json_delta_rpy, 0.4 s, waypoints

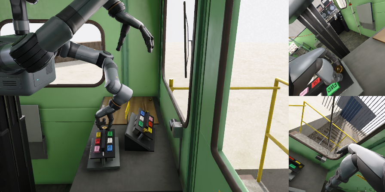R 562 -152 518, 0 0 -100, 100 0 0, 96, tips 17 -13 122, 29 106 123, 6 107 125, -18 107 121. L 385 47 83, -1 1 -100, 100 8 0, 14, tips 16 -25 124, 25 -66 125, 6 -44 65, -13 -41 58. Base. Camera 656 -1094 639, -5 95 -31, 100 6 1

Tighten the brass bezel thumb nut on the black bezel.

{"right": {"position": {"x": -0.4, "y": 0.7, "z": 0.3}, "rotation": {"roll": -0.1, "pitch": 0.0, "yaw": 0.0}}, "left": {"position": {"x": 3.4, "y": 1.7, "z": -0.3}, "rotation": {"roll": -0.1, "pitch": -0.5, "yaw": 55.9}, "grip": 0.18, "thumb": {"thumb_x": 0.1, "thumb_y": 2.6, "thumb_z": 0.0}, "index": {"index_x": 0.2, "index_y": -4.1, "index_z": -0.1}, "middle": {"middle_x": 0.0, "middle_y": 0.0, "middle_z": 6.0}, "ring": {"ring_x": 0.0, "ring_y": 1.0, "ring_z": 6.0}}, "base": {"forward": 0.1, "left": 0.0, "turn_left": 0.0}}
